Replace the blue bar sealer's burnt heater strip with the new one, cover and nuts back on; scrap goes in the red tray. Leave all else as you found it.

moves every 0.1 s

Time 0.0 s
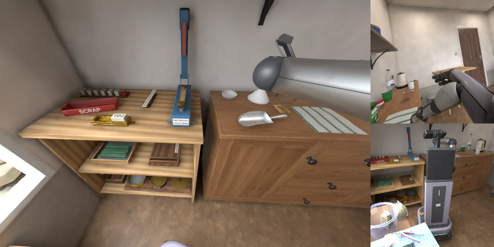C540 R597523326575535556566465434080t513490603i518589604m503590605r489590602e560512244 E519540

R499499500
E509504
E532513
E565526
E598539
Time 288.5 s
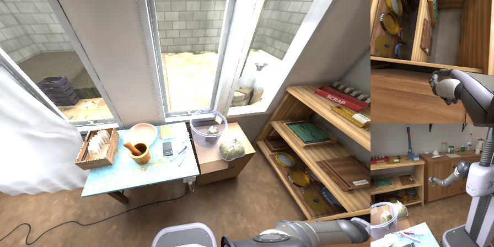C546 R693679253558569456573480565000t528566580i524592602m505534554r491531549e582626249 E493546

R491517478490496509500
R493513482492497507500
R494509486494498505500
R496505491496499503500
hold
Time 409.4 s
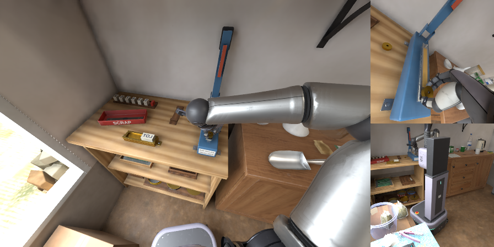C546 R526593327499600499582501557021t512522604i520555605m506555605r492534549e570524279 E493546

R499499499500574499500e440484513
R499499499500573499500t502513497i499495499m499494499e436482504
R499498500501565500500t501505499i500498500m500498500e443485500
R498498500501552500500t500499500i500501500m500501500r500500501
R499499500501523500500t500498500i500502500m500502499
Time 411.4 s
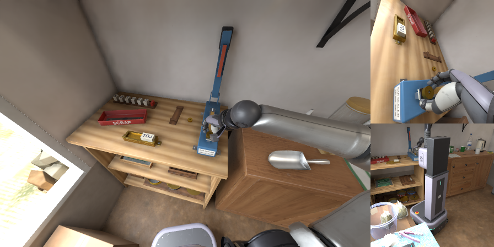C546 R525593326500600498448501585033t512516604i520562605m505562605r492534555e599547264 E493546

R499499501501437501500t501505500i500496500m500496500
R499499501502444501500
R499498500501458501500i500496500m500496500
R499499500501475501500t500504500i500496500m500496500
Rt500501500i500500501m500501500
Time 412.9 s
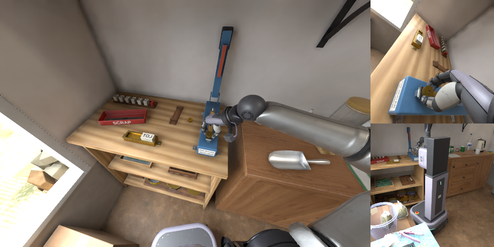C546 R526593327501600499435502576019t513524604i520556605m505556604r492534550e600548264 E493546

R498499500501569501500
R499499501501571501500t503526490i498487496r500501498e467460520
R499499501502573501500t503524491i498488496m499488495
R499499501502574500500t503523492m499489496
R499499501501575500500t503521492i498489497r500501499e437458530
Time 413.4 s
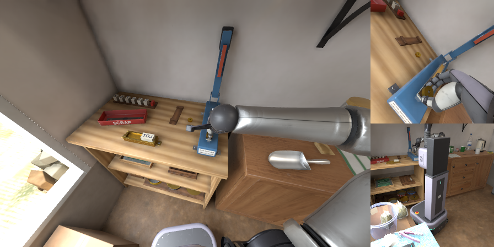C546 R526593327500600499527501596020t513523604i520556605m504556604r492535547e586532271 E493546

R499499500501575500500t503521493i498490497m500491497
R500499500501574499500t503520493i498491498r500501500
R499499500501574499500
R499499499500574499500
R499499499500574499500t502519494i499492497m500492497e442487511
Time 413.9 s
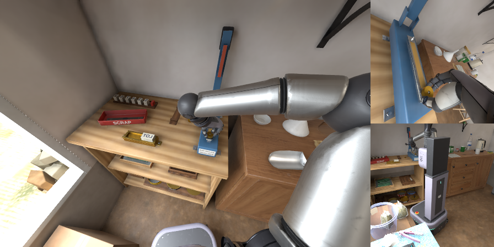C546 R526593327500600500597500525020t513523604i519556605m504555605r492536547e562522282 E493546

R500499499500567500500t501509498i500496499m500496499e442485502
R499499499501558500500t500499500i499500500m500500499e448486497
R499499499501541500500t500498500i500502500m500502500
R499500499501523500500t501497500i499503500m500503500
R499500500501502500500t501497500i500504500m500504500
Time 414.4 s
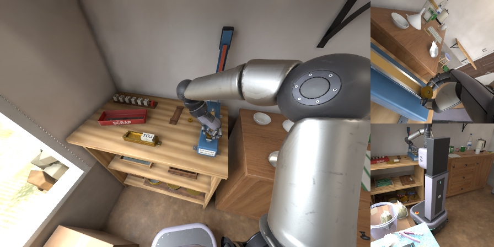C546 R526593327500600500588500453025t512520604i520558605m504558605r492536547e544518283 E493546

R499500500500482500500t501496500i500504500m500505500r500499502
R499500499500462500500m500503500r500499504
R499499499500445500500r500499504e518488481
R499499499500434500500m501501500r500499505
R500499499500429500500r500499504e540491475
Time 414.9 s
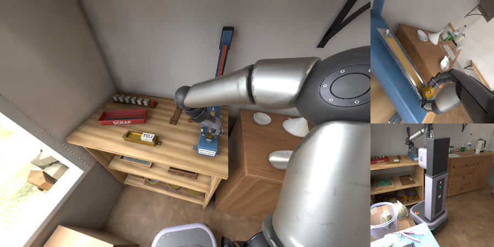C546 R526593327500600500600500502033t513516604i520562605m505562605r492534551e548515277 E493546

R499499499500427500500r500499504
R499499499500426500500e558503474
R498499499500426500500e574521481
R498500499500426500500e591549490
R498500499501426500500e595571493
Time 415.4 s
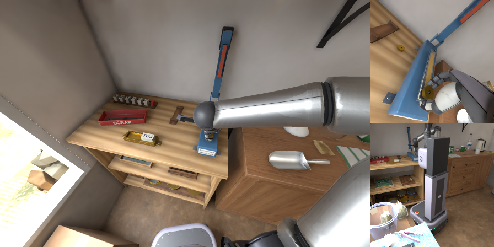C546 R526593327499600499549501587033t513516604i520562605m505562605r492533555e573519269 E493546

R500500500501427500500
R501498500502428500500e563570483
R500498500501429500500e545562486
R500499500501430500500
R500500501501431501500e517539500
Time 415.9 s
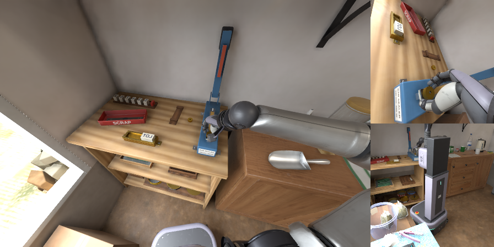C546 R525593326500600498452502588033t513516604i520562605m505562605r492533555e598546264 E493546

R500499501501435501500t500505500i500495500m500496500
R499499501502442501500
R499498501502454501500
R498499500501471501500t500504500i500496500m500496500
R499499500t500499500m500496500
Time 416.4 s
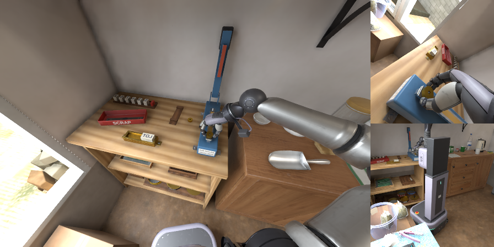C546 R525593327500600500405500532025t513520604i520557605m505558605r492533555e599551268 E493546

Rt500507498i500496499m500498499
Rt501519494i499492497m500494497r500500498
Rt503530489i498487495m499489495
Rt503529489i498487496r500500497
R499499500500507500500i498486495m499488496
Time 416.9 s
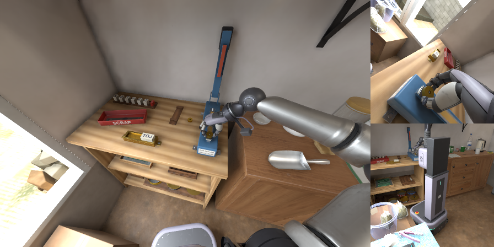C546 R525593326500600499404500528020t512523604i520555605m505555604r492534553e598551269 E493546

R499499500500517500500i498485495r500500498
R499499500500533500500t504528489r500500498
R499499500500547499500t504527489r500500498e506497486
R499499500500558500500t505526490i498486496r500500498
R499499501501562500500t505524491i498487496m500489496r500500498
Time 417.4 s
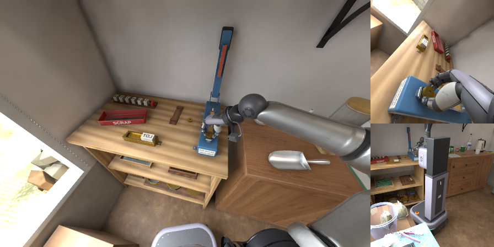C546 R526593326501600499426501567019t510523604i520555605m504556604r492534550e600550265 E493546

R499499501501556501500t506523492i498488496r500500498
R499499501501545501500t507520494i498490497m500491497r500501498
R500499501501529501500t508518494i498491497m500492497
Rt507516495i498493498
Rt508515496i498494498m500492497r500501499
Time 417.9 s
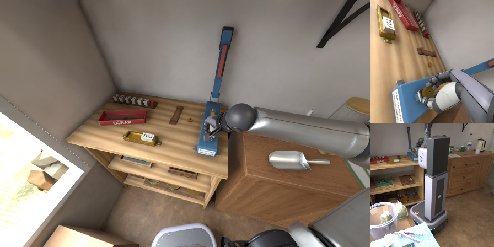C546 R525593326499600500474500596020t509523604i521554605m505557605r492535548e597542265 E493546

Rt508516496i498493498
Rt508518494i498492497m500491496
Rr499501499
R500499500500504500500t509519494i497491497
R500499500500513500500t509521493i497490497m499490496e494493504
R499499500500521500500t509522492i497489497m499489496
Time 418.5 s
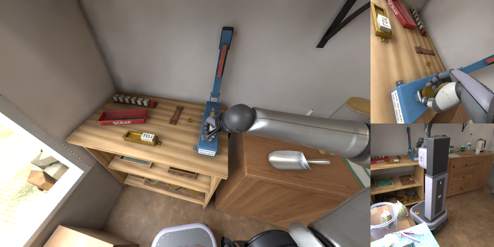C546 R526593326499600500479500598020t510523604i520554605m506556605r491536546e596541265 E493546

R499499500500527500500t509523492
R500499500500526500500
R500499500500518500500t510522492
Rt510521493i498490496m499490496
Rt510519494i498491497
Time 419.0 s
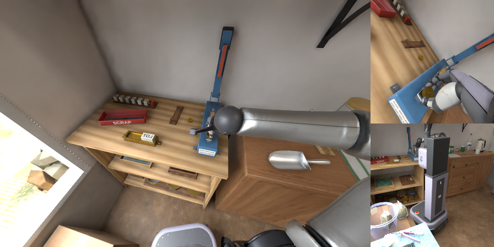C546 R526593326499600501507499600020t510523604i520554605m505557605r491536546e591535268 E493546

Rt510518494m499491496
hold
R500499500499502500500
R500499500499510500500t510520494
R500500500499520500500e484487509
R500500500500529499500
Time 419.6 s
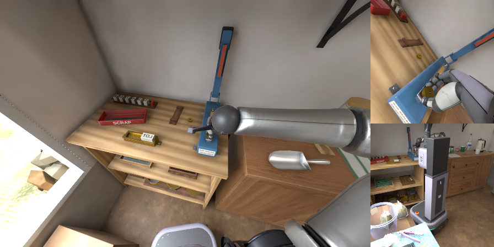C546 R525593327499600500516500599020t511523604i521554605m504556604r491536546e588533269 E493546

R500499500500532499500
R501499500500526499500
R502499499499516500500t503516494
Rt498511496i498495498
Rt493507497i499497499m501494498
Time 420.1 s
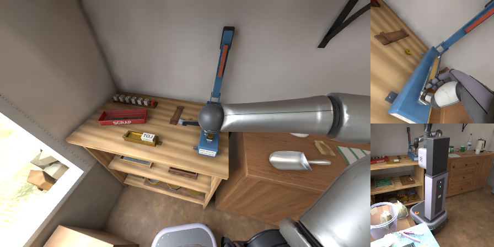C546 R525593327500600501544500590010t522530602i519550604m504556604r491536546e581527272 E493546

Rt493509497i499496499m500492498
Rt494511497i499495499
Rt496507498i500497499m500495499
Rt500501500i500500499m500499500
Rt500498500i500502500m500501500
Rt500497500i499503500m500502499
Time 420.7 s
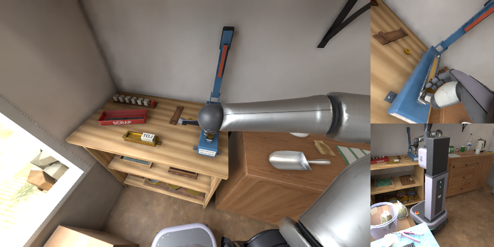C546 R525593327500600501545500589015t523528603i520553605m505558605r491536546e580527273 E493546

Rt499497500i499503500m500503499
Rt496493501i500507500m500506500r500499501
Rt491488501i500511500m500506500r500499504
Rt489485501i500511501m500504501r501498507
R499500499500500500500t490490500i500506500m500502500r501499507
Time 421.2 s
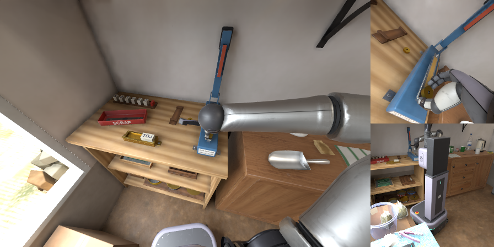C546 R526593327500600500545500589037t516515604i520565605m505564605r491534551e580527273 E493546

Rt495496500i500502500
R499499499t498499500i500501500m500502500r500500503
R499495499
R498490502
R495485508500498500500
